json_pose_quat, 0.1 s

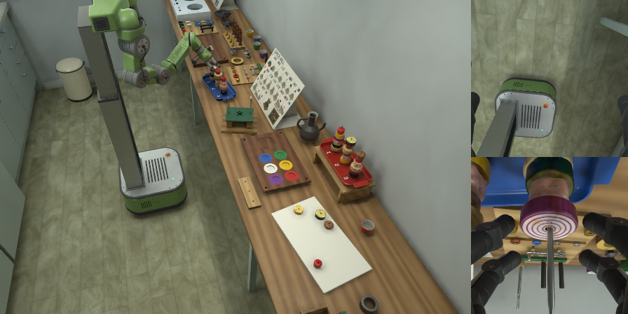R 536 103 966, 57 7 -82, -13 99 0, 56, tips 18 -36 147, 18 36 147, -18 36 146, -18 -35 147. L 95 750 1008, 0 0 -100, 100 10 0, 126, tips 18 74 147, 18 -74 147, -18 -74 147, -18 74 147. Base. Camera 109 -1839 2141, 20 68 -71, 96 -28 0
{"right": {"position": [0.536, 0.103, 0.966], "rotation": [0.299, -0.063, 0.952, 0.018], "gripper": 0.056, "thumb": [0.018, -0.036, 0.147], "index": [0.018, 0.036, 0.147], "middle": [-0.018, 0.036, 0.146], "ring": [-0.018, -0.035, 0.147]}, "left": {"position": [0.095, 0.750, 1.008], "rotation": [0.000, 0.672, 0.740, 0.000], "gripper": 0.126, "thumb": [0.018, 0.074, 0.147], "index": [0.018, -0.074, 0.147], "middle": [-0.018, -0.074, 0.147], "ring": [-0.018, 0.074, 0.147]}, "base": [0.000, 0.000, 0.000]}

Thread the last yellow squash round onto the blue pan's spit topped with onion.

{"right": {"position": [0.524, 0.100, 0.971], "rotation": [0.300, -0.063, 0.952, 0.019]}}
